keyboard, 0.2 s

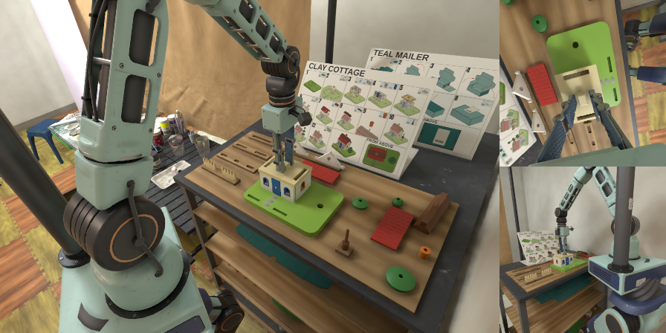R 46 477 630, 0 100 0, -66 0 -75, 32. Base. Camera 598, -7 61 79, 99 11 0

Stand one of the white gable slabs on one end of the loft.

> d1 r18 w1
